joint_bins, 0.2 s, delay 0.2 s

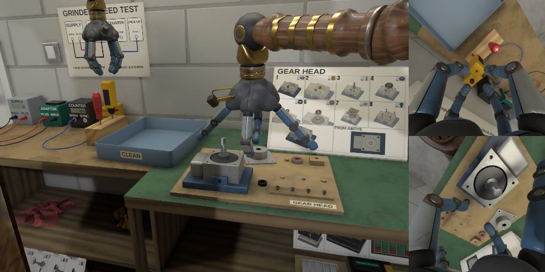R joints 53 50 -104 109 45 -91 55, 568 -143 968, 6 -1 -100, 99 9 6, 59, tips 0 -39 171, 146 0 158, 0 39 171, -145 0 158. L joints 55 76 -88 70 76 -86 24, 776 513 1131, 0 0 -100, -99 -16 0, 52, tips 0 36 179, 36 0 179, 0 -35 178, -35 0 179. Torso joints 582. Base. Camera -123 -333 1251, 85 41 -33, 42 -91 -4

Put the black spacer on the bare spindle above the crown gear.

134 122 129 123 120 129 143 77 128 127 129 128 128 128 128 128 128 128 128 128 128 128 128 128 128 128 128 68 128 128 128 128 128 128 128 128 128 128 128 128 128 128 128 128
